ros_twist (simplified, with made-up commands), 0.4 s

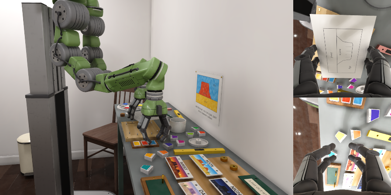R 426 -398 96, 0 0 -100, 94 33 0, 32, tips 18 -24 146, 18 25 147, -18 25 147, -18 -24 147. L 384 -41 81, -1 1 -100, 89 46 0, 126, tips 18 71 147, 18 -71 147, -18 -71 147, -18 71 147. Base. Camera 381 -1184 413, 2 98 -20, 100 -2 1

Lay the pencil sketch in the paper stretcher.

right_twist: {linear: {x: 0.000, y: 0.000, z: 0.000}, angular: {x: 0.00, y: 0.00, z: 0.00}}
right_gripper: {position: 0.033}
right_thumb: {thumb_x: 0.000, thumb_y: 0.000, thumb_z: 0.000}
right_index: {index_x: 0.000, index_y: 0.000, index_z: 0.000}
right_middle: {middle_x: 0.000, middle_y: 0.000, middle_z: 0.000}
right_ring: {ring_x: 0.000, ring_y: 0.000, ring_z: 0.000}
left_twist: {linear: {x: -0.023, y: -0.068, z: -0.090}, angular: {x: -0.01, y: -0.02, z: -0.65}}
left_gripper: {position: 0.111}
left_thumb: {thumb_x: 0.000, thumb_y: 0.000, thumb_z: 0.000}
left_index: {index_x: 0.000, index_y: 0.000, index_z: 0.000}
left_middle: {middle_x: 0.000, middle_y: 0.000, middle_z: 0.000}
left_ring: {ring_x: 0.000, ring_y: 0.000, ring_z: 0.000}
cmd_vel: {linear: {x: 0.000, y: 0.000}, angular: {z: 0.000}}
